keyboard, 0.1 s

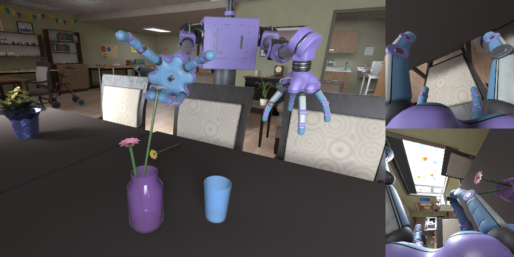R -77 75 510, -16 17 -97, 58 81 5, 135, tips 0 -141 158, 14 -1 180, -1 13 180, -140 0 160. L 398 209 814, 11 99 13, -97 8 23, 195, tips 0 110 179, 110 0 179, 0 -110 179, -110 0 179. Camera 1177, 1 31 95, 100 -2 0

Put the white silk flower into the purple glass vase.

R> a1 f11 x15
